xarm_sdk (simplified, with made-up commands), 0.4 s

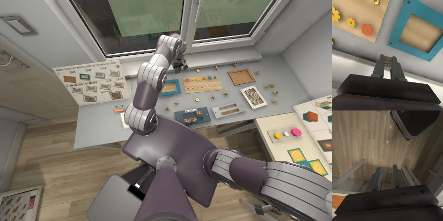R 59 -455 127, 0 0 -100, 50 87 0, 32. L 580 265 83, 1 1 -100, -77 64 0, 21. Base. Camera -9 28 815, 31 18 -93, 50 -87 0
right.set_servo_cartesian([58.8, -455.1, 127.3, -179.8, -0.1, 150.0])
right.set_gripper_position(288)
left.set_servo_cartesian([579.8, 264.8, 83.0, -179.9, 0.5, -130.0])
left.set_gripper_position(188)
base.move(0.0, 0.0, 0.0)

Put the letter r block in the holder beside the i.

right.set_servo_cartesian([58.9, -455.7, 127.1, -179.8, -0.1, 150.0])
left.set_servo_cartesian([505.1, 175.3, 98.0, -180.3, -0.2, -161.4])
left.set_gripper_position(0)
base.move(0.1, 0.0, 0.0)
